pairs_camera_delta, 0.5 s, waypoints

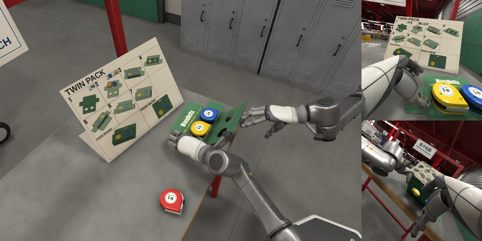R 275 36 898, -53 50 69, -84 -44 -33, 104, tips 9 -10 133, 25 111 135, 6 113 135, -11 113 131. L 25 63 935, -2 -10 100, 96 29 5, 78, tips 11 -6 134, 25 -100 136, 6 -101 136, -12 -100 131. Base. Camera 1618, 0 -66 -75

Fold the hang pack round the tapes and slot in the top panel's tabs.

R: position x=-67 y=-54 z=-9 rotation rx=-0.4 ry=+7.0 rz=+2.5 grip=-1 thumb thumb_x=+0 thumb_y=+1 thumb_z=+1 index index_x=+0 index_y=+2 index_z=-1 middle middle_x=+0 middle_y=+0 middle_z=+0 ring ring_x=-1 ring_y=+2 ring_z=+0 | L: position x=+0 y=+3 z=+4 rotation rx=-0.1 ry=-0.6 rz=+0.4 grip=+13 thumb thumb_x=-2 thumb_y=+13 thumb_z=-2 index index_x=+0 index_y=-1 index_z=+0 middle middle_x=+0 middle_y=+0 middle_z=+0 ring ring_x=+0 ring_y=+0 ring_z=+0 | base forward=+0 left=+0 turn_left=+0.0
